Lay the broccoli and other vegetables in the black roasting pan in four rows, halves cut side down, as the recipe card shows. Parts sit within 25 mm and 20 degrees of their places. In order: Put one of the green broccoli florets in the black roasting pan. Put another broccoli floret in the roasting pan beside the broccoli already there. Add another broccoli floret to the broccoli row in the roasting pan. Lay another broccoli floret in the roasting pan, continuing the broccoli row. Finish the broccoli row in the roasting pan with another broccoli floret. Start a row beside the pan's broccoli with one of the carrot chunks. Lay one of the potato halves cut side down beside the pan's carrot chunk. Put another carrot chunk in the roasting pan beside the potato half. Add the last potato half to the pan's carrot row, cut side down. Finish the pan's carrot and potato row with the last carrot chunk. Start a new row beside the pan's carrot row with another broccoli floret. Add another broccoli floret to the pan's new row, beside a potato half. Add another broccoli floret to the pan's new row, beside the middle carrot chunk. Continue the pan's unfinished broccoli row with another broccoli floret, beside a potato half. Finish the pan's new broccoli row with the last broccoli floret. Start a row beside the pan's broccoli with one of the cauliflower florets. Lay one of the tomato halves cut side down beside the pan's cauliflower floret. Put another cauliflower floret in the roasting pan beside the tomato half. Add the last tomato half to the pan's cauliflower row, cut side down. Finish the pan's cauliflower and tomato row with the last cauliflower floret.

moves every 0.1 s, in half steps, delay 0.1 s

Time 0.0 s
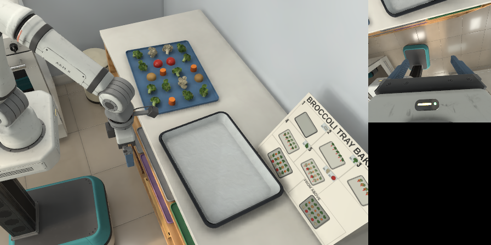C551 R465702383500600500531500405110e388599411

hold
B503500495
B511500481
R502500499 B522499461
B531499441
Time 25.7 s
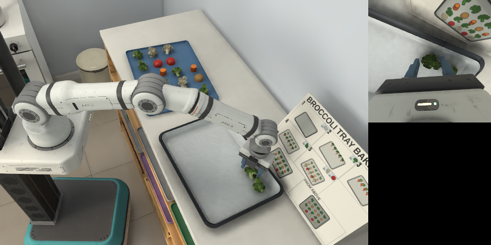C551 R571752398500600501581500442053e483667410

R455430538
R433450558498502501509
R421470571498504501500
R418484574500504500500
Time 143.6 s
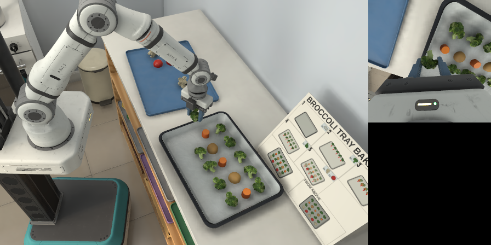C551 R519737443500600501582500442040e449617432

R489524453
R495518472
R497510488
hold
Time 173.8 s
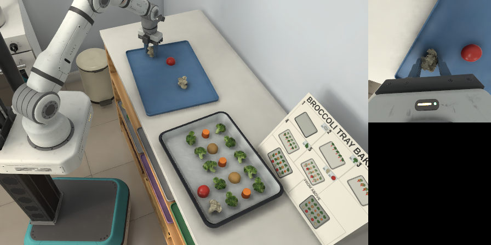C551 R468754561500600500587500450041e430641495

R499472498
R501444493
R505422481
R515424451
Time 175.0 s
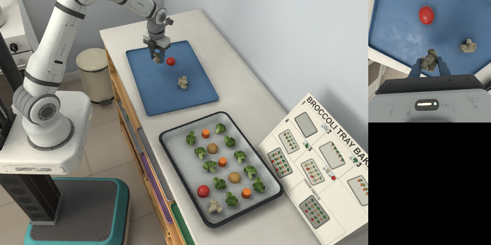C551 R480735520500600500586500448040e431616466

R533498394500504500500
R533500394
R533500394497502499500
R533500394499502498500
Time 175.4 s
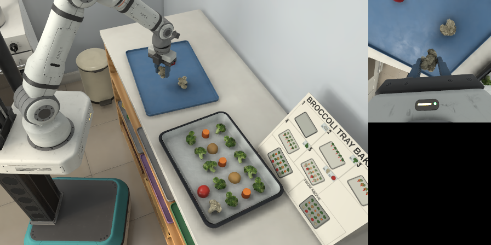C551 R486735497500600500585501447040e433612455

R531500395500504500500
R533500394
R533500396
R533500394497502499500
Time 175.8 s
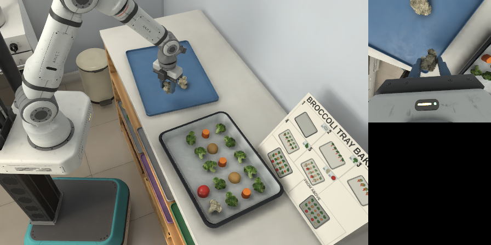C551 R493735475500600501584501445040e435610444

R533498394497504499500
R533498394
R533500394
R533500394500502500500
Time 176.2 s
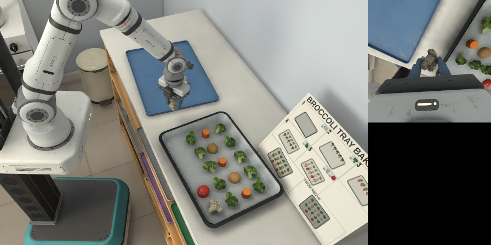C551 R499735455500600500583500444040e437609437

R533500394500504500500
R533500394
R531500395497502499500
R533502394497504499500
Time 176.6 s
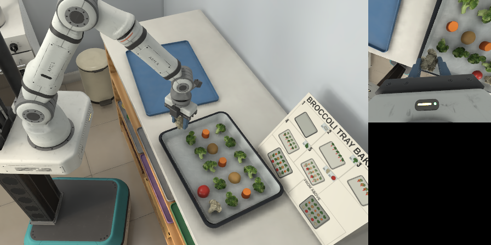C551 R506735433500600501582501442040e440610427

R533504394
R533508394
R530512399498502501500
R529518411
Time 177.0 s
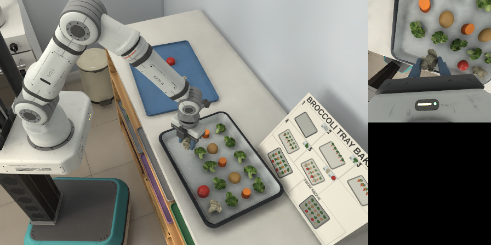C551 R512736410500600501581501441040e445613417

R524522426499502498500
R514522449
R508518471
R504510490
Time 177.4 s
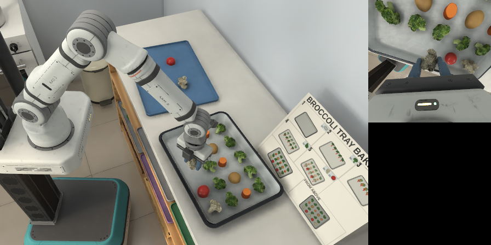C551 R517740394500600501580500440040e450618409

hold
hold
hold
R500520500500494500500
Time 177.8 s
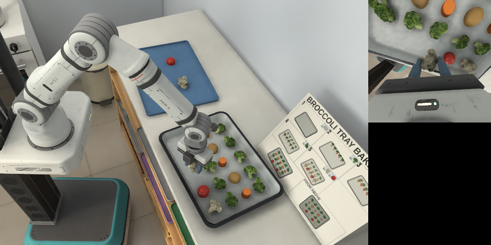C551 R518742393500600500580500440040e451619408

R500540500500488500500
R500552500498488501500
R500548500
R500538500500498500500
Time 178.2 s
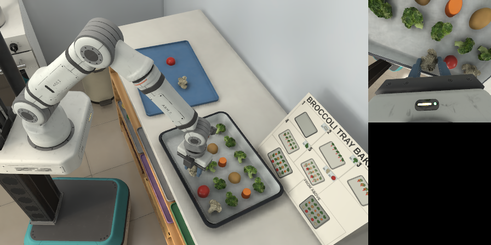C551 R518749393500600500584500445040e455623407

R500524500502500499509
R500512500
R500508500500500500500
hold
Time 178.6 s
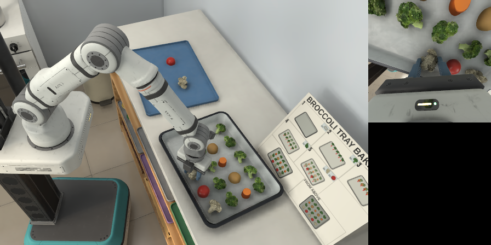C551 R517755393500600500584500446049e458626406

R500500500
hold
hold
hold
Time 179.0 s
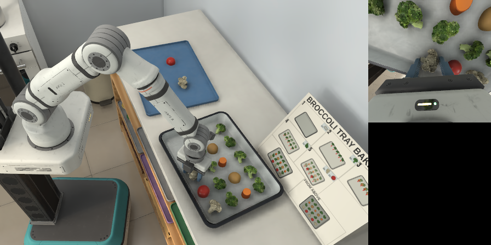C551 R518755393500600500584500446049e458626407

hold
R500484500
R499466503
R498440512
R495424526
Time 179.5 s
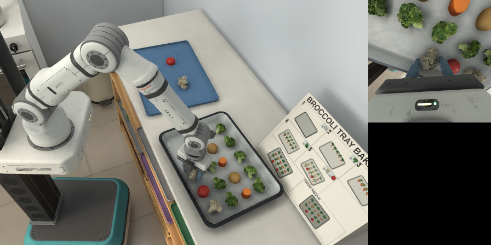C551 R518750393500600500584500446049e454622408

R490430556
R483450587500500500509
R480472605
R482484611
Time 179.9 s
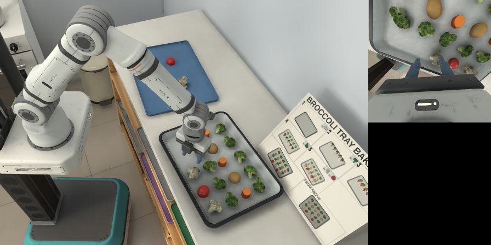C551 R516738404500600500584500446052e448616414

R482494611
R480498612
R480500612
R480500612
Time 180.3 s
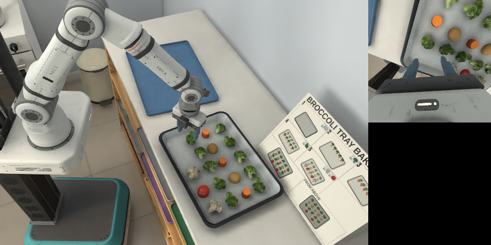C551 R512736428500600499584499446058e444613425

R480500610501502502500
R480500610
R480500612
R480500612502500499500
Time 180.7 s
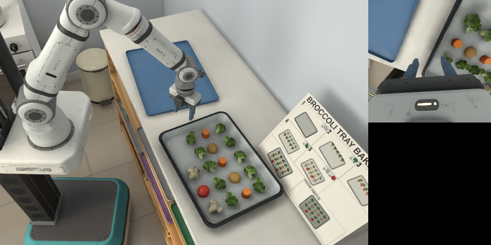C551 R507736454500600499583500445058e442613439

R480500612
R480498612
R480500612
R480500612
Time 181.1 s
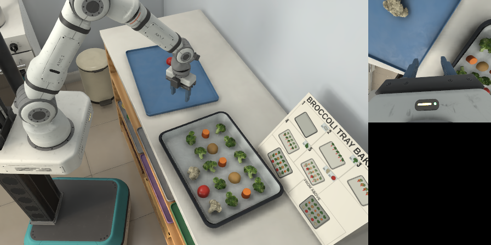C551 R504736475500600499583499445058e441614447

R480500610
R480500610
R480498610503502501500
R480500610
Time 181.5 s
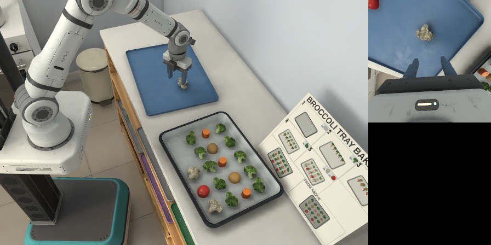C551 R500736499500600499583499445058e440618459

R480500612
R480502612500500500500
R480506610
R479510608
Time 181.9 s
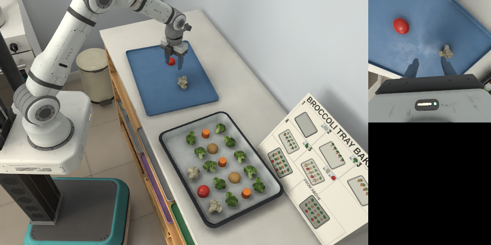C551 R496736522500600500583500444058e440624471

R482514600
R484518588
R490520565
R492518540
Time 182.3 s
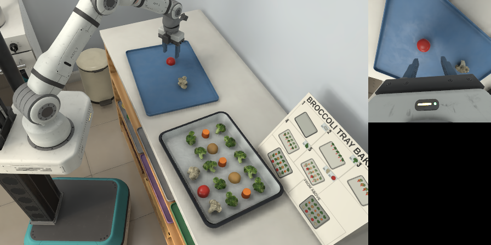C551 R492739544500600499583500444058e440634483

R497512519
R499506509
hold
R498502501
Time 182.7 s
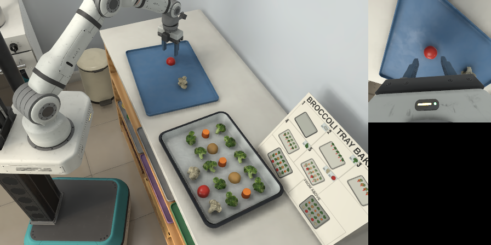C551 R491742549500600500583500444058e440638487

hold
hold
R501520497500502500500
R503540497
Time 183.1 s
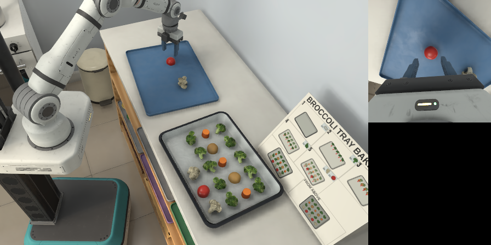C551 R491742550500600500583500444058e440638487

R503550497
R504546498
R501536497
R500524500500500500479
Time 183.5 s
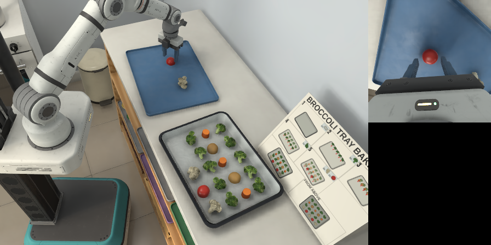C551 R492752549500600500582500443058e442643489

R500514500
R500506500
hold
hold
